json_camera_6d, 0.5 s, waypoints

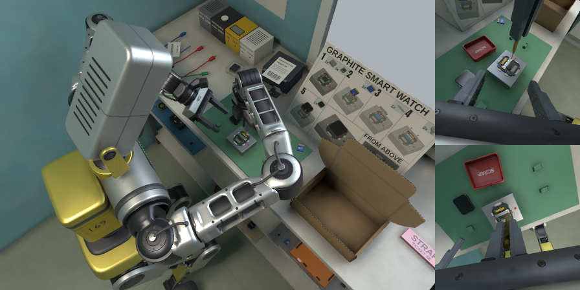R 93 -64 1060, 5 50 86, 48 74 -46, 8. L 10 -83 1105, 76 54 35, -37 81 -44, 70. Base. Camera 1017, -5 -50 -86
{"right": {"position": [0.093, -0.064, 1.060], "rotation": [0.874, -0.439, 0.206, 0.483, 0.743, -0.463], "gripper": 0.008}, "left": {"position": [0.010, -0.083, 1.105], "rotation": [0.529, -0.206, -0.823, -0.375, 0.814, -0.444], "gripper": 0.070}, "base": [0.000, 0.000, 0.000]}

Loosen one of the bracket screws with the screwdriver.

{"right": {"position": [0.095, -0.062, 1.059], "rotation": [0.842, 0.445, -0.306, -0.538, 0.741, -0.403], "gripper": 0.000}, "left": {"position": [0.009, -0.083, 1.104], "rotation": [0.529, -0.211, -0.822, -0.372, 0.813, -0.448], "gripper": 0.070}, "base": [0.001, 0.000, 0.001]}
